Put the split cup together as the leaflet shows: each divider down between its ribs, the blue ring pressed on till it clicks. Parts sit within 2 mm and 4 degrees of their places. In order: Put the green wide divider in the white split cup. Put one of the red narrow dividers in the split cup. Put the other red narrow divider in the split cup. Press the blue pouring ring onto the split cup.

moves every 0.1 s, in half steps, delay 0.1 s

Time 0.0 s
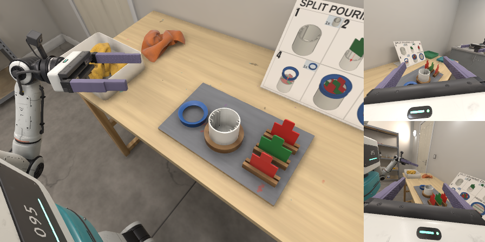C553 R534580255459507591591499541128e511628172 L460586352600507494496474404128e364639319

hold
R500494500 L500494500
R500480500e500482500 L500480500e500482502
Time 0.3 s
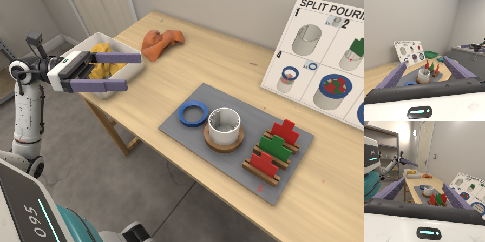C553 R534580255459507591591499541128e511628172 L460586352600507494496474404128e364639319

R500464500e500464500 L500464500e500464500
R500454500e502454500 L500454500e500456502
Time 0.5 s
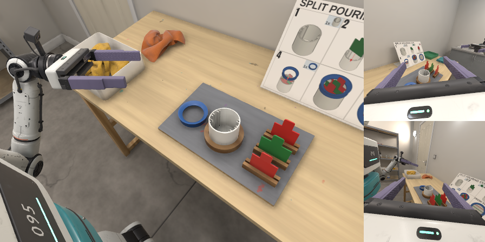C553 R534577255459507591591499541128e512626172 L460582352600507494496474404128e364637319

R500452500e504456500 L500452500e500456506
R500456500e502458500 L500456500e500458504
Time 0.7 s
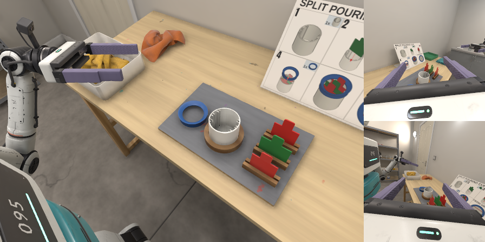C553 R534572255459507591591499541128e512621172 L460577352600507494496474404128e364632320

R500466500e496464500 L500468500e499462492
R500484500e492478501 L500484500e499476486
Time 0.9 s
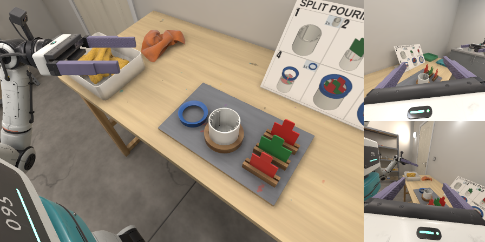C553 R534567255459507591591499541128e513616172 L460573352600507494496474404128e364628320

hold
hold
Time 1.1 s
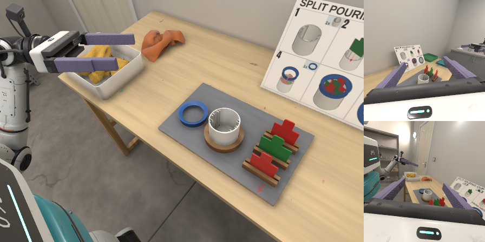C553 R534566255459507591591499541128e512613172 L460572352600507494496474404128e364625319

L500500500
hold
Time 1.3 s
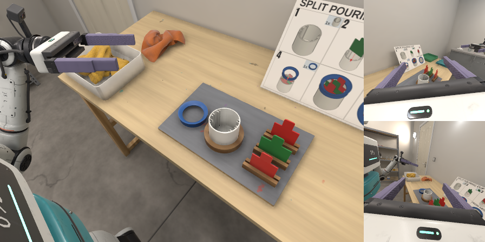C553 R534566255459507591591499541128e511613172 L460572352600507494496474404128e364625318

B501500499
B506500490
B516500475
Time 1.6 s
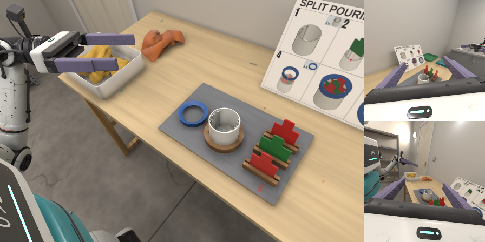C553 R534566255459507591591499541128e512613172 L460572352600507494496474404128e364625319

L504500500 B525499464
R504502500 B525499464
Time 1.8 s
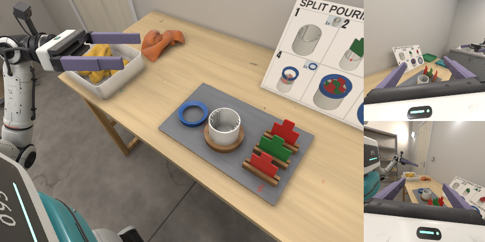C553 R536566253462507592592499538128e511613171 L466571353599507490492474404128e369625322

B516500478
R496498498
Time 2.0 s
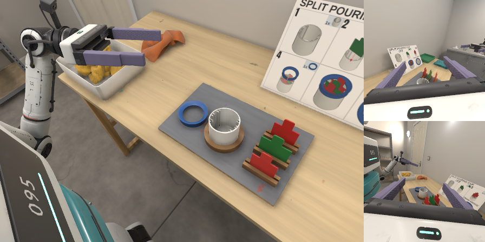C553 R542566250468507594595499533128e512613170 L478572354599507485487474404128e378625329

hold
L496500500
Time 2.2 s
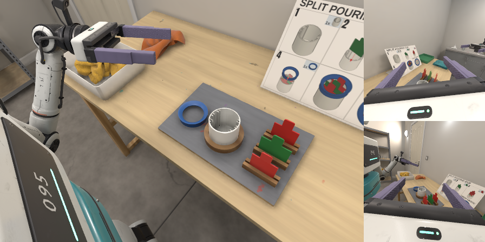C553 R543566249469507595595499531128e512613170 L481572354598507483486474405128e381625331

hold
hold
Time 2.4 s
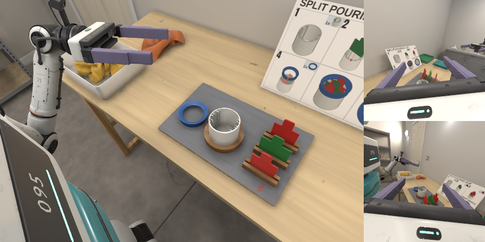C553 R542566250468507595595499532128e512613170 L479572354598507484486474404128e380625330

hold
L512506495502502504460
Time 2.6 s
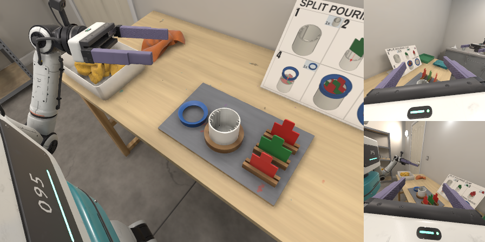C553 R542566250468507595595499532128e512613170 L479572354598507484486474404128e380625330

L525512486507506508460
L545522477513512513460
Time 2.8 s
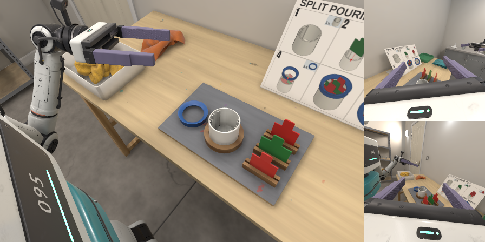C553 R542566250469507595595499532128e512613170 L481573353598509482485475404126e380624331

L562530470515516519460
L570534467518518523460
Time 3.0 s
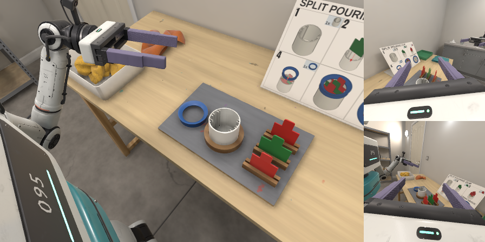C553 R542566250469507595595499532128e512613170 L487575350596516478481479404082e381623336

L570536465520518525460
L570536465518518523477e561464566
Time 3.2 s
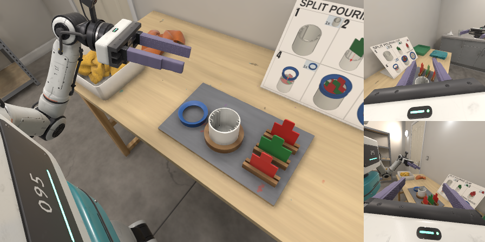C553 R542566250469507595595499532128e512613170 L495579346593526473476484404044e385619344

L570536465518518523500e574466555
L570536465520518523500e583464546
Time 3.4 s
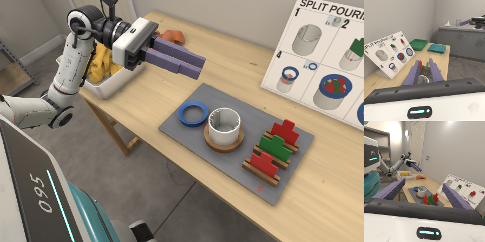C553 R542566250469507595595499532128e512613170 L502583342588535468471488405031e391615351

L570534467520518523500e591462538
L570534467518520523500e596462527
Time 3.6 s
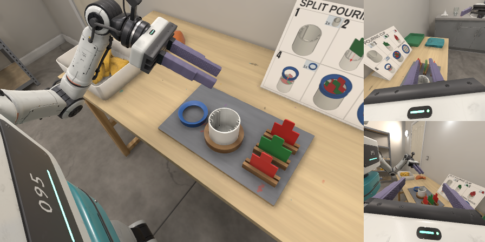C553 R542566250469507595595499532128e512613170 L510587339582545465465492407031e400611356

L568534467518520523500e599462517
L568534465520518523500
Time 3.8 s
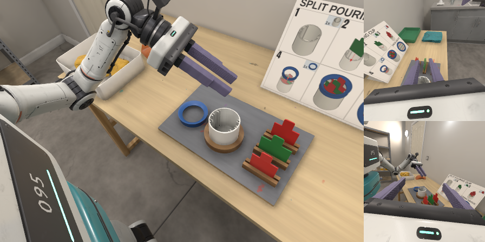C553 R542566250469507595595499532128e512613170 L518591335575555462458495409031e410607360

L568534465520518523500
L568534467520518523500
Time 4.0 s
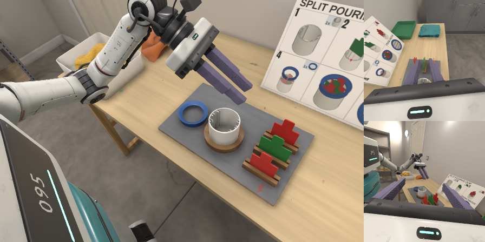C553 R542566250469507595595499532128e512614170 L525595331567564462453497412031e421603361

L566534469520518523500
L554530474518518523500
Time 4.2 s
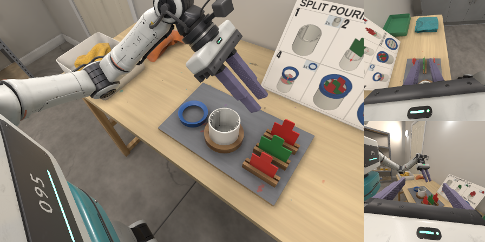C553 R542566250469507595595499532128e512613170 L532599328558572462447499416031e432598360

L541528481517518521500
L535532484515514515500
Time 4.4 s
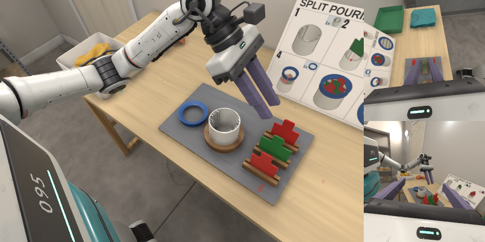C553 R542566250469507595595499532128e512613170 L538602326549579463441499419031e441592358

L533540484511508511500
L531556486504504506500
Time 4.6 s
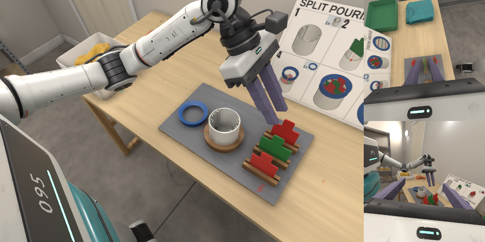C553 R542566250469507595595499532128e512613170 L541606324543584465437500422031e447588356

L527568490
L516560493e497530482
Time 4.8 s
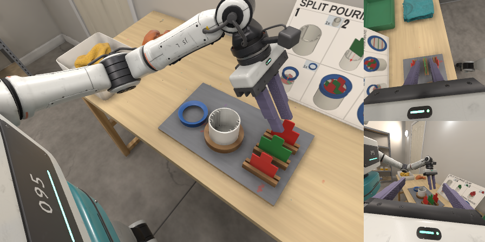C553 R542566249469507595595499532128e512613170 L545613322540585466436500423031e450588353

L506540498
L502520498
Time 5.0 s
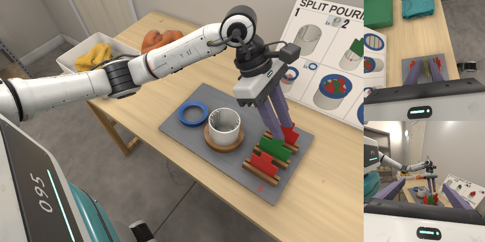C553 R542566250469507595595499532128e512613170 L546618322541585466436500423031e450591351

hold
hold
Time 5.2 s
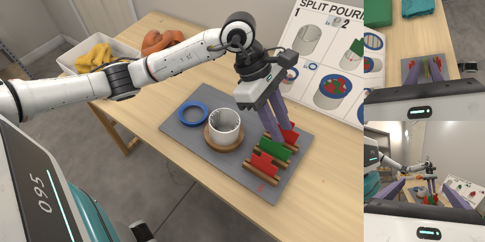C553 R542566250469507595595499532128e512613170 L546620322541585466436500423031e450592351

hold
L500508502
L500520502500500500482
